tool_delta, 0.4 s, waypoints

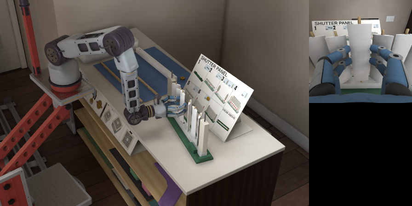R 127 1235 1700, 94 1 35, 35 0 -94, 45, tips 18 -31 146, 18 30 146, -18 30 146, -18 -31 147. Base. Camera 1404, 0 58 81, 100 0 0

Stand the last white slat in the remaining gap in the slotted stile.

R498499507500500500485t500505499i500491498m500490498r500509498 B500500500
